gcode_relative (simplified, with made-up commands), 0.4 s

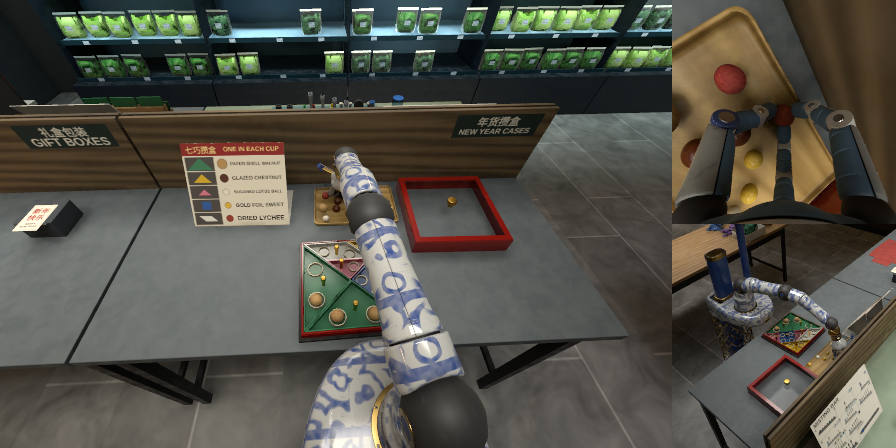R 813 83 24, 44 0 -90, 44 -87 22, 20, tips 0 -18 146, 16 9 146, -16 9 146. Base. Camera 18 147 750, 65 -3 -76, -5 -100 0

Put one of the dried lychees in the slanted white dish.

G91 G1 X0.1 Y0.0 Z4.3 A0.0 B0.0 C0.0 S4.5
M100 (index) -0.4 -1.0 -0.5
M100 (middle) 1.1 -0.8 -0.4
